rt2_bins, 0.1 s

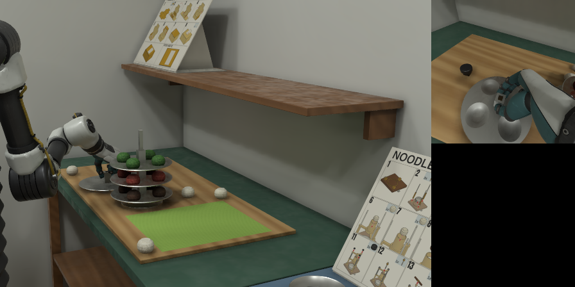R 521 -343 52, 41 19 -89, 42 -91 0, 19, tips 15 29 124, 24 62 126, 6 63 125, -10 40 66, -21 39 59. Base. Camera -1231 -612 540, 98 -4 -22, -4 -100 1

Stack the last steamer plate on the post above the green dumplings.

0 128 128 129 128 128 128 253 129 136 124 127 124 126 128 124 126 128 127 127 129 128 127 128 128 128
